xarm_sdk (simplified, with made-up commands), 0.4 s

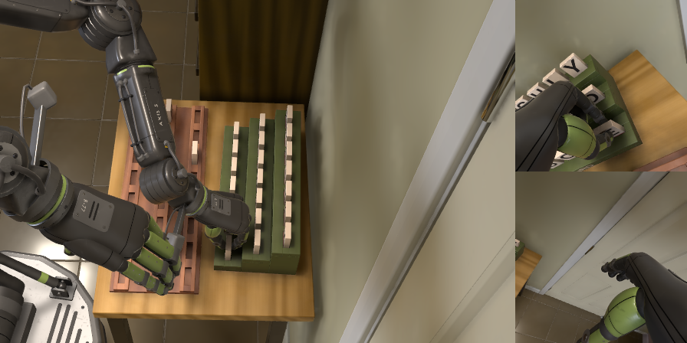R 454 -158 489, 0 0 -100, 100 0 0, 96, tips 15 -12 123, 21 106 124, 4 106 125, -13 107 122, -28 104 102. L 554 100 56, 4 0 -100, -99 -15 -4, 1, tips 15 -35 124, 17 -55 126, 6 -45 63, -10 -43 56, -22 -42 51. Base. Camera 614 -509 1235, -2 55 -83, 99 13 6
right.set_servo_cartesian([453.7, -158.2, 488.7, -179.8, -0.1, 90.0])
right.set_gripper_position(850)
right.move_thumb(15.0, -12.0, 123.1)
right.move_index(21.1, 105.6, 124.2)
right.move_middle(3.9, 106.3, 125.3)
right.move_ring(-12.5, 106.7, 121.6)
right.move_little(-28.1, 104.4, 102.2)
left.set_servo_cartesian([553.7, 99.8, 56.2, -177.5, -0.2, -81.6])
left.set_gripper_position(6)
left.move_thumb(15.5, -34.6, 123.9)
left.move_index(16.8, -55.3, 125.7)
left.move_middle(6.4, -45.4, 62.8)
left.move_ring(-10.0, -43.4, 55.6)
left.move_little(-21.9, -41.6, 50.9)
base.move(0.0, 0.0, 0.0)

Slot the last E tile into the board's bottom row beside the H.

right.set_servo_cartesian([453.6, -158.2, 488.8, -179.9, 0.0, 90.0])
left.set_servo_cartesian([553.8, 100.0, 51.5, -177.4, -0.2, -81.7])
left.set_gripper_position(0)
left.move_thumb(15.6, -35.8, 123.9)
left.move_index(16.8, -54.3, 125.7)
left.move_middle(6.3, -44.5, 63.2)
left.move_ring(-10.1, -43.7, 55.4)
left.move_little(-21.5, -41.6, 50.9)
